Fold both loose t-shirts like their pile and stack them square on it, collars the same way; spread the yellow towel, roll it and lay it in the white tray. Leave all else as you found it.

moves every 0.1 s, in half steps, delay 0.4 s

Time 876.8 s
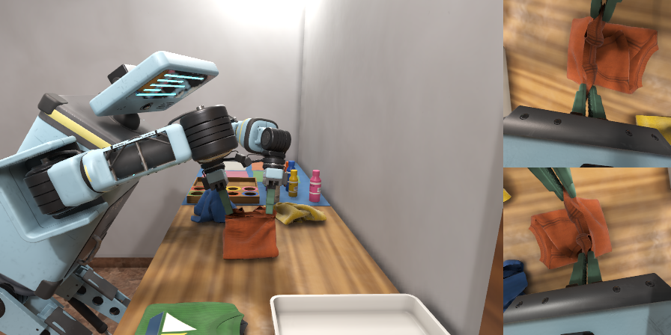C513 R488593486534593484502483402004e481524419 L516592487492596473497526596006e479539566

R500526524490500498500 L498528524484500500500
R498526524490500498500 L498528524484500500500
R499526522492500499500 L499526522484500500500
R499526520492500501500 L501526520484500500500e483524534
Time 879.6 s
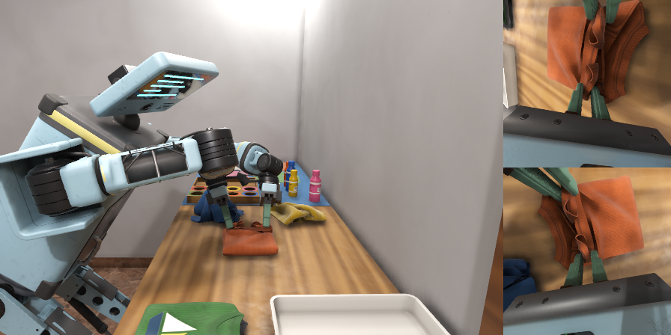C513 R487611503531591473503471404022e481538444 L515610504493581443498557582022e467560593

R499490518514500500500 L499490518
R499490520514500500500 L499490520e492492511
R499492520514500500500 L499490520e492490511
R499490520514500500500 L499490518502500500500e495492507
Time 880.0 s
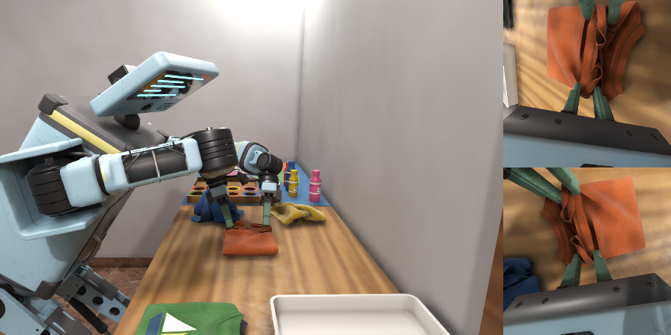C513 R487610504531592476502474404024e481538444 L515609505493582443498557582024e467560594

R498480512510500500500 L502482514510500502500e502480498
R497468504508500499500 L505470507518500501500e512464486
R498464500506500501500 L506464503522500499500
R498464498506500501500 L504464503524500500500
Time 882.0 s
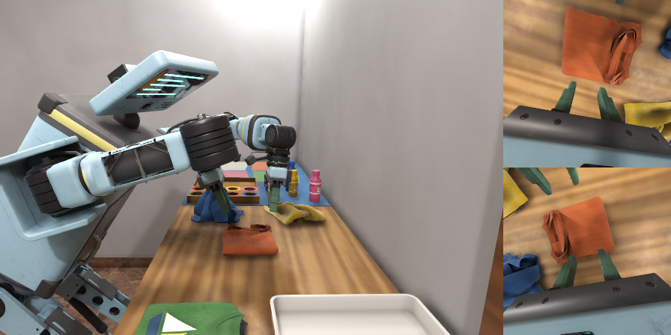C513 R485590486536593500502499400044e482528413 L518590489491599491497508600044e479536560

R500500502 L500500502500500498500
hold
hold
hold
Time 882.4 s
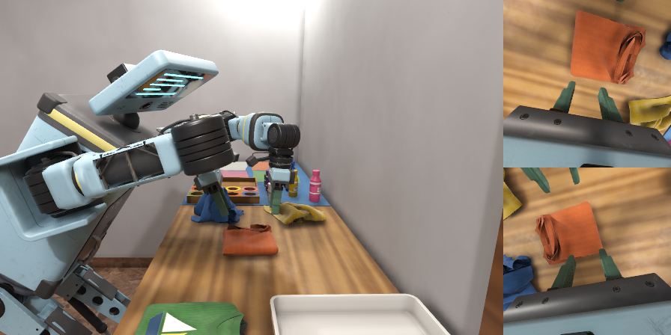C513 R485588478537593501503500400044e480527403 L519588481491600500497500600044e480534546

hold
B500498500
B500493500
B500485500
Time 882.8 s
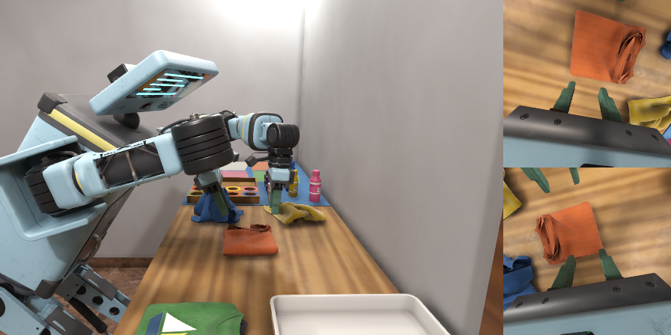C513 R485588478537593501502500400044e480527403 L519588482492600500497500600044e480534546

B500478500
B500472500
B500469500
B500468500
B500468500
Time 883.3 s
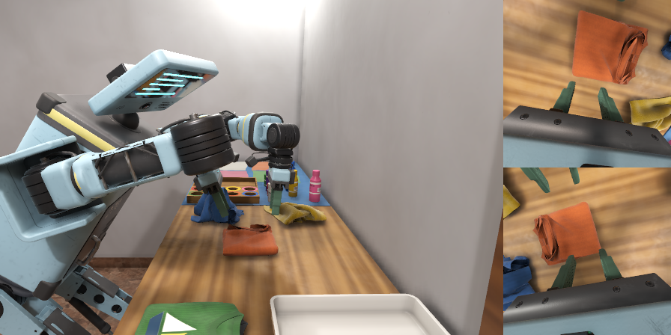C513 R485588476537593501502500400044e480527400 L519588479492600499497500600044e480534543

B500471500
B500476500
B500482500
B500489500
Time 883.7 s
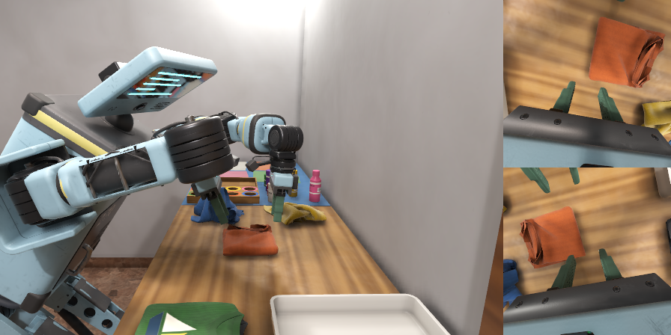C513 R486588463537593501502500400044e481527387 L519588466492600500497500600044e480534530

hold
hold
hold
hold
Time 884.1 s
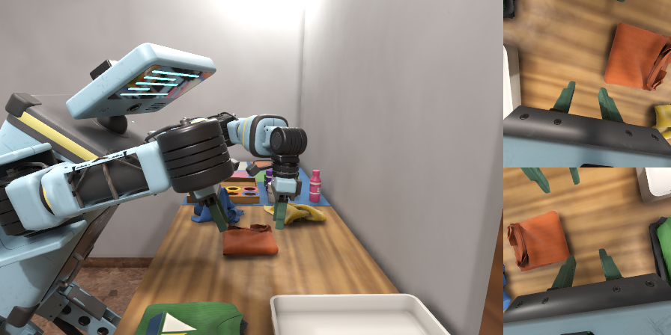C513 R486588451537593501502500400044e481527376 L520588455492600500497500600044e481534519

hold
hold
hold
R502508512510500502500 L496508512510500500500
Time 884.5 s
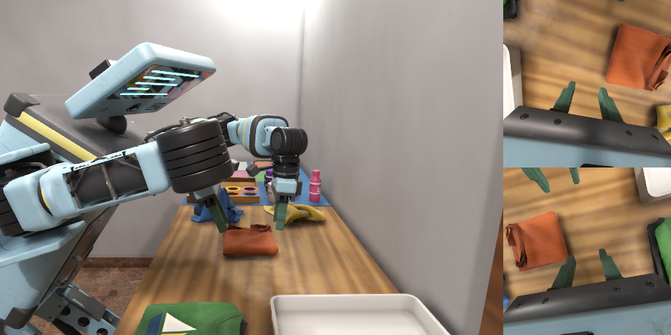C513 R486588451537593501503500400044e481527375 L520588454492600500497500600044e481534519

R505518523522500503500 L495518521520500499500
R506522525526498502500 L494522523526500500500
R506522525526498502500 L494520523526500500500
R506520525526500502500 L492520523526502500500
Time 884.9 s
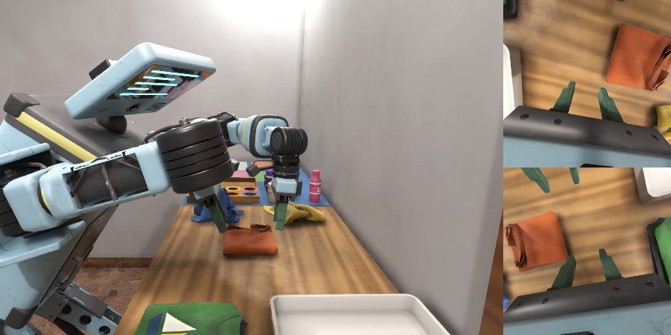C513 R486588451537593501502500400044e481527375 L520588454492600500497500600044e481534519

R504520525526500504497 L493520521524500500497
R505520523526498504500 L495520519524500500500
R503520521526498502500 L497520520526500500500
R503520519524498502500 L495522517526502500500e497504467
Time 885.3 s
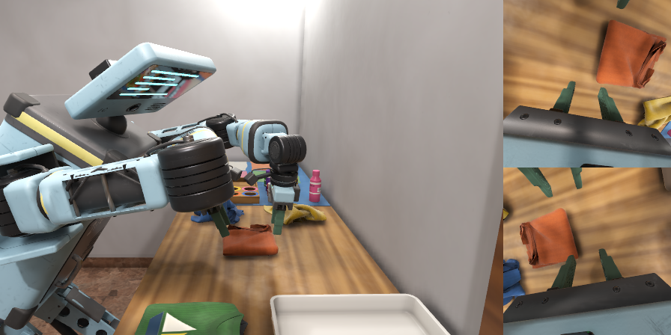C513 R487593456535592517503517402044e482534371 L519592459492598517497483598044e481534515

R503520519524498502500 L495520517524500500500
R503520519526500504500 L498518516524500500500
R502520516526500504500 L498520516526500500500
R502520514526500502500 L498520514527502498500
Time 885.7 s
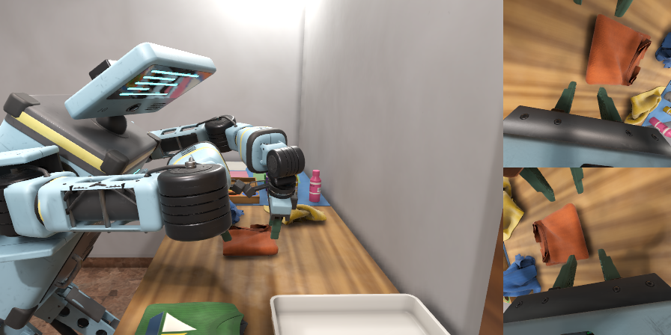C513 R488597461533588534503536407041e482543366 L517596464492593535498465594041e481536510

R500520514524498502500e488540476 L498520512523502497500
R500520512514498502500 L498520512514500500500
R500520510506500501500 L500520512
R500520512 L500520512
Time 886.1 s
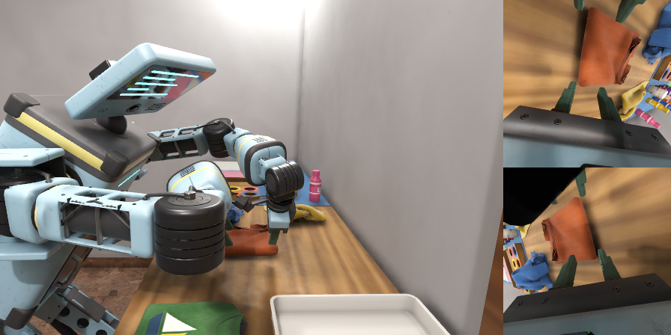C513 R488601465531581550502552415041e481553361 L517601467493585552498448585041e480538503

R500520510 L500520510
R501518508 L499518508
R499518506 L499518506
R499510504 L499510504
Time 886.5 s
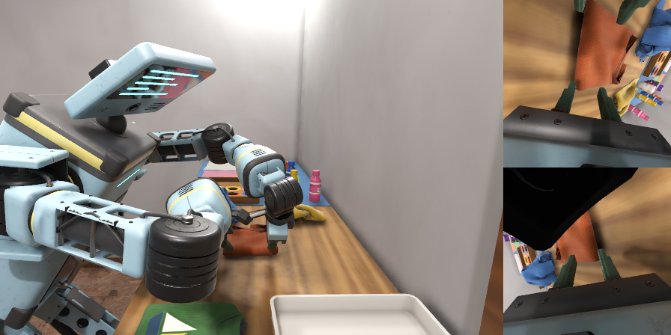C513 R488606467529575560502562421041e479560358 L516605470493579561498438579041e480542499

hold
hold
R500500500
hold
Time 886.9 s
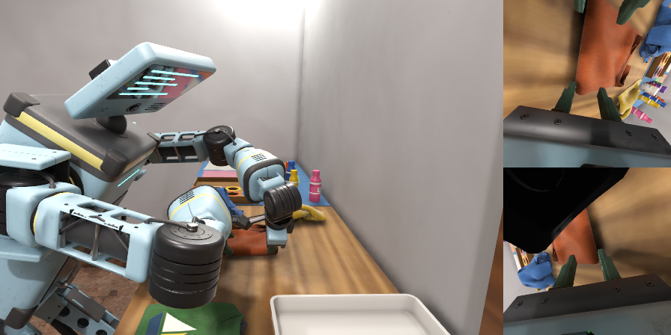C513 R488610469529575560502562421041e480563360 L516609472493579561498438579041e480544501

R500504500 L502504500
R500508500 L502510500
R500512500 L500512500
R500512500 L498510500
R498510500 L500510500
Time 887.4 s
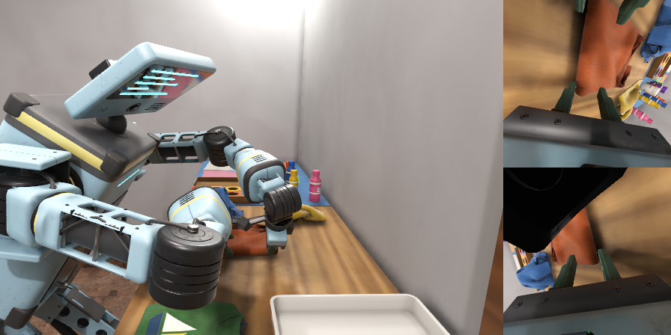C513 R488610470529575560502562421041e480563360 L516610472493579561498439579041e481544501

R498510502 L500510500
R499506506 L499506506
R500502512 L500502510e501492506
R501502518 L502500514
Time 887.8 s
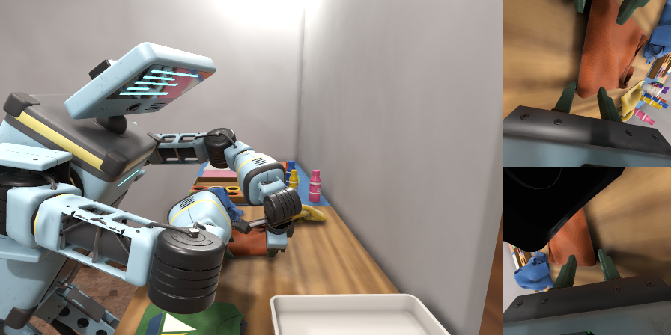C513 R488613470529575560502562422041e479565360 L516612472493579561498439579041e481545501

R501502518500500500493 L500500514500500500494
L499502508
R501504504500500500488 L500504502500500500488
R500504500 L500504498
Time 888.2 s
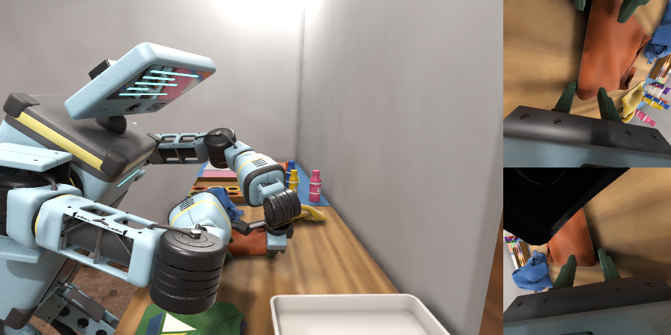C513 R488613471529575559502562421041e480566361 L517613473493579561498438579041e481545502

R500504498500500500493 L500504498500500500492
R500504498 L500504498
R500504498500500500494 L500504498500500500495
R500504498 L500504498
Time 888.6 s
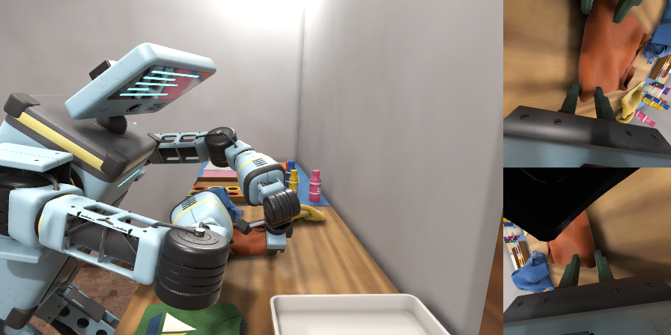C513 R488614473529575559502561421028e481566364 L516614475493579561498439579029e481545503

R500504498500500500495 L500504498500500500494
R498506498 L500504498
R498506498500500500496 L500504500500500500496
R500506498 L500504500
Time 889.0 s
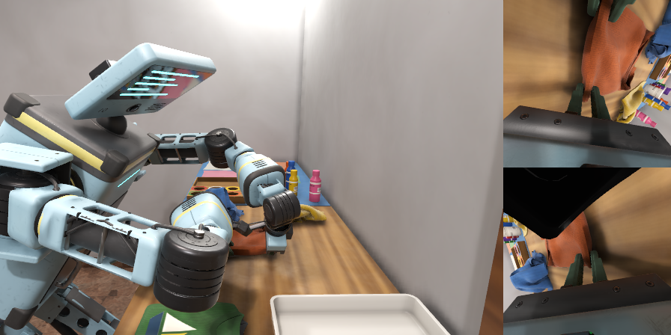C513 R488615473529575559502561421015e481567364 L516614474493579561498439579016e481545503

L500504498
L500504498
hold
R500504500500500500497 L500502500500500500497
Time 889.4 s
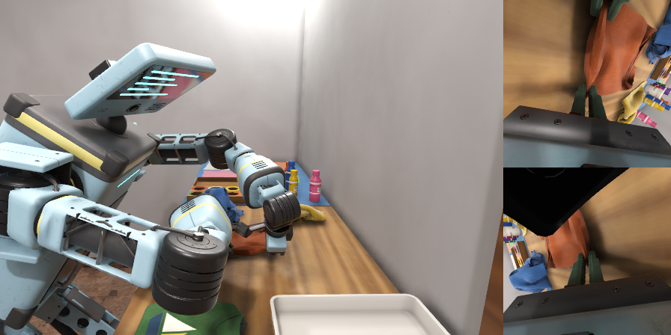C513 R488615472529575559502562421008e480567363 L516615474493579561498439579008e481546502

L500502500500500500504
R500504498
hold
L500502500500500500490
hold
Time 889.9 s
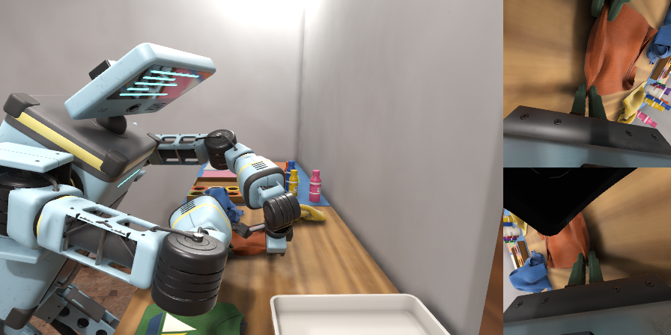C513 R488616472529575560502562422007e480568363 L516615474493579561498438579007e481547502

hold
hold
hold
hold
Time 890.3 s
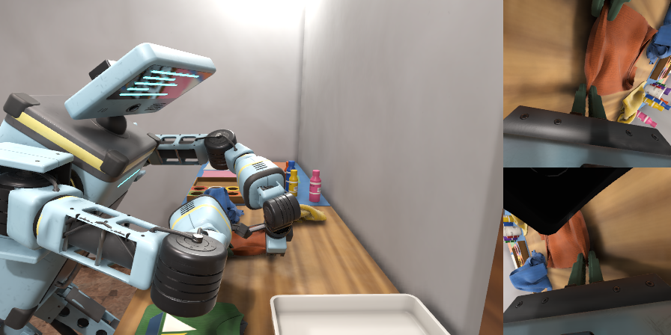C513 R488616472530574560502562422007e480568363 L516615474493578562498438579007e481547502

R501490506494498501500e510476514 L499488504496498499500
R500476512492498501500e514462524 L500474510492496499500
R500468514490498500500 L500468512490498498500
R498466512490498500500 L500466512490500500500
R499464508492500501500 L501464508492500501500
R499462506492500499500 L499464506492498501500
R499462506490500498500 L499464504490500500500
